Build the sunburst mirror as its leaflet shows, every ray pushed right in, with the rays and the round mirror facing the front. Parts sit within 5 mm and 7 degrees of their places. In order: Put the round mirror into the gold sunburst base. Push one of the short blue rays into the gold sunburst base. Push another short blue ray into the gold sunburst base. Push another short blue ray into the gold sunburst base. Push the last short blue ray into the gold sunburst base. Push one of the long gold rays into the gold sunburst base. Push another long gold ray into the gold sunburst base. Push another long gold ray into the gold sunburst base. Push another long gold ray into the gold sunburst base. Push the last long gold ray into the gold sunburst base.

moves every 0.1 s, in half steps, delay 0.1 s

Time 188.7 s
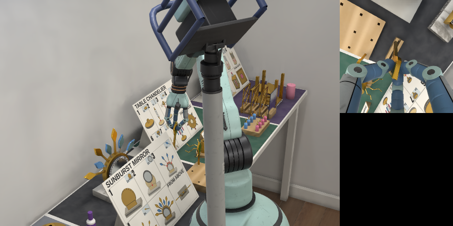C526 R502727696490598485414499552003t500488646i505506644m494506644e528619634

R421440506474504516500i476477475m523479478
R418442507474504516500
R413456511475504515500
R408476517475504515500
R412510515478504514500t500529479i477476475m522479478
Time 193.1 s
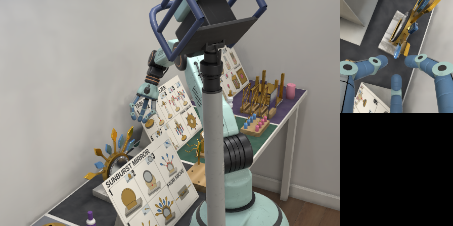C526 R470720699470586460418498557030t500477646i520512646m481511646e518634649

R581516502531496480500
R572522501531496480500
R568526500531496480500
R566528499531496480500
R566528499531496480500
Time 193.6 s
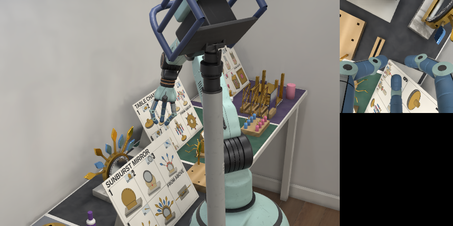C526 R492725700486598485416496554030t500477646i520512646m481511646e525622637

R566532499531496480500
R566536499530496477500
R570538500530498477500
R572542501529498479500
R578550503529496479500
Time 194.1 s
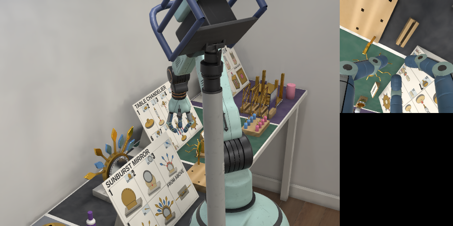C526 R512734701505599512414498551030t500477646i520512646m481511646e528616629

R569552506524496483500
R549550507515498489500
R527538506508500496500
R511520502504500498500
hold
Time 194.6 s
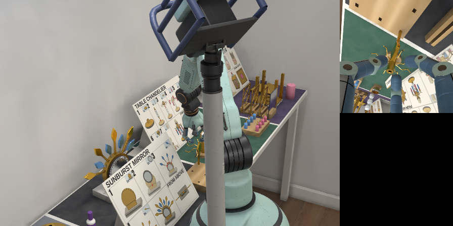C526 R527746703516594529413500548030t500477646i520512646m481511646e529618633

hold
hold
R501514506
R504530512
R505536513
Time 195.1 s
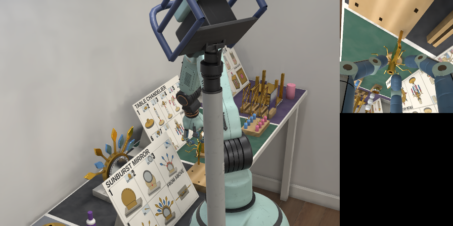C526 R528748703517594530413500548030t500477646i520512646m481511646e528619634

R505534511
R506532509
R506528509
R503516507500500500500
hold
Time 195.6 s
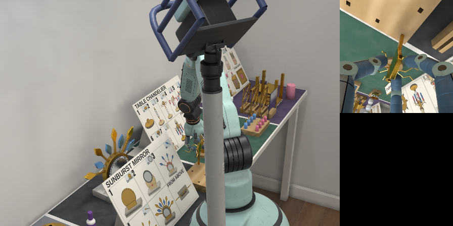C526 R529757707517594530413500549030t500477646i520512646m481511646e528625642

R498500499
hold
R500500500t500504500i496497500m503498500
hold
Rt500504500i496497500m504498500
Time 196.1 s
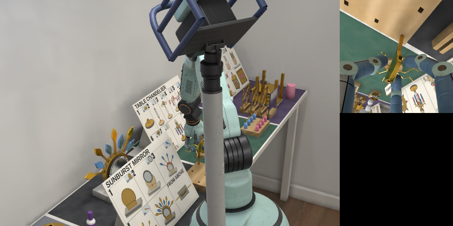C526 R529758707517594530413500549029t500477646i519511646m481511646e527625642

Rt500504500i496498500m504498500
Rt500504500i496498500m504498500
Rt500504500i496498500m504498500
Rt500504500i496497500m504498500
Rt500504500i496497500m504498500
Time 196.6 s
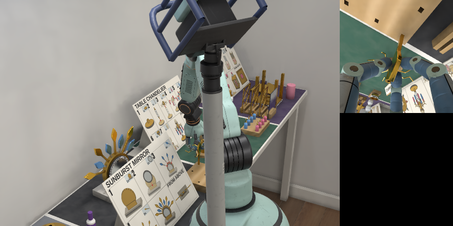C526 R529758707517594530413500549016t500484646i513508647m486508646e527625642

Rt500499500i498499500m502499500
Rt500510494i486492491m513492492
Rt500522487i474485479m525485480
Rt500529480i469481470m531481471
R500496500t500528481i474482474m526482475
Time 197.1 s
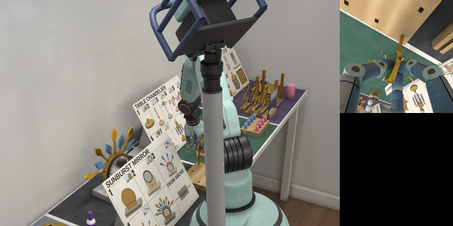C526 R529758707517594530413500549003t500487645i505505644m494506644e527625642

R500480500i472481473m527482474
R500460500t500526483
R498450499
R493448500499500502500
R473454504490502508500
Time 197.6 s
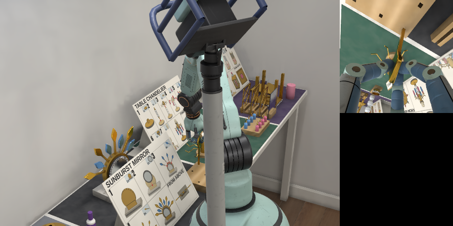C526 R529749707517594530413500549003t500488645i505506644m495506643e529621638

R455464506480504515500
R444480508475504522500
R446494509473504525500
R450502509471504524500
R453506509471504524500
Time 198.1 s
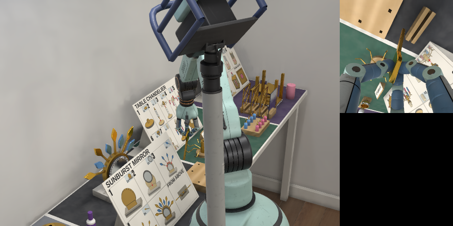C526 R516742708501599511415495552002t500488645i505506644m495506643e529621637

R456506508471504524500
R458506508471504524500
R461506507471504524500
R461508507470504523500
R459508506470504523500
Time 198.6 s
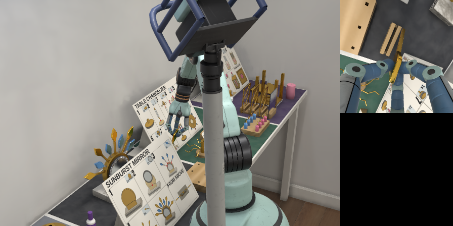C526 R503744709480597485418492557002t500488645i505506644m495506643e529630648

R459508506470504523500
R459508506470504523500
R459508506471504521500
R456508504469504520500
R453510504469504520500
